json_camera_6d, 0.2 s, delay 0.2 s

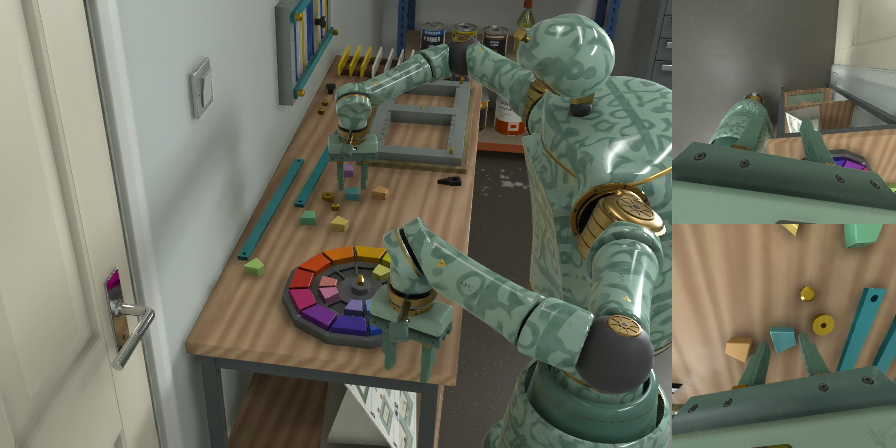R 38 -94 1925, 0 84 54, -100 2 -4, 41. L 108 213 1221, 1 85 53, -87 -26 42, 48. Base. Camera 973, -1 -85 -53
{"right": {"position": [0.038, -0.094, 1.925], "rotation": [0.044, 0.539, -0.841, -0.999, 0.024, -0.038], "gripper": 0.041}, "left": {"position": [0.108, 0.213, 1.221], "rotation": [-0.494, 0.463, -0.736, -0.869, -0.257, 0.422], "gripper": 0.048}, "base": [0.000, 0.000, 0.000]}

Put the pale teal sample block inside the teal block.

{"right": {"position": [0.038, -0.081, 1.931], "rotation": [0.044, 0.537, -0.843, -0.999, 0.028, -0.034], "gripper": 0.041}, "left": {"position": [0.108, 0.213, 1.221], "rotation": [-0.494, 0.463, -0.736, -0.869, -0.257, 0.422], "gripper": 0.048}, "base": [0.000, 0.000, 0.000]}
